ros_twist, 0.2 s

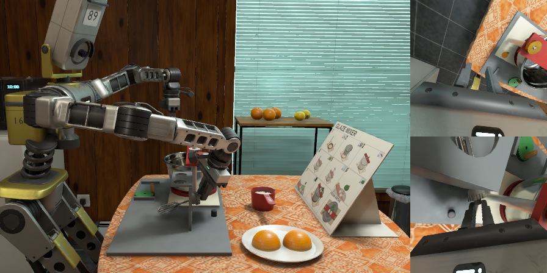R 503 -149 826, -34 30 -89, -44 79 43, 14. L 383 262 974, 0 0 -100, 25 -97 0, 32. Base. Camera 473 -1291 1227, 3 98 -19, 100 -3 1

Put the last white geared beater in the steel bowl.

right_twist: {linear: {x: 0.047, y: 0.000, z: 0.086}, angular: {x: 0.15, y: -0.31, z: -0.21}}
right_gripper: {position: 0.000}
left_twist: {linear: {x: 0.000, y: 0.000, z: 0.000}, angular: {x: 0.00, y: 0.00, z: 0.00}}
left_gripper: {position: 0.032}
cmd_vel: {linear: {x: 0.000, y: 0.000}, angular: {z: 0.00}}
